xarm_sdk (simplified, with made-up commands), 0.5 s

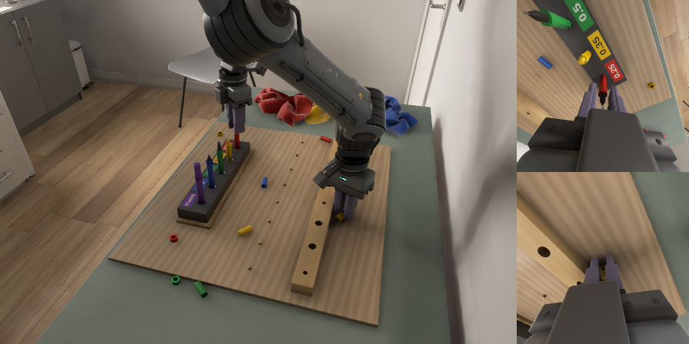R 373 -55 823, 0 1 -100, 91 -41 0, 14. L 62 101 911, 0 0 -100, -74 67 0, 24. Base. Camera 397 -755 1426, -25 77 -59, 95 30 -1
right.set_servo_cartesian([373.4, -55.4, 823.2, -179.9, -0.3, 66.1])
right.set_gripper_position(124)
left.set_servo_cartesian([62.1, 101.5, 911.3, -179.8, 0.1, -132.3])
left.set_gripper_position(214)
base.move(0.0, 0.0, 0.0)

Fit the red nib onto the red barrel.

right.set_servo_cartesian([373.7, -55.3, 823.3, -180.0, -0.3, 66.1])
right.set_gripper_position(0)
left.set_servo_cartesian([61.5, 102.2, 910.1, -179.8, 0.3, -69.0])
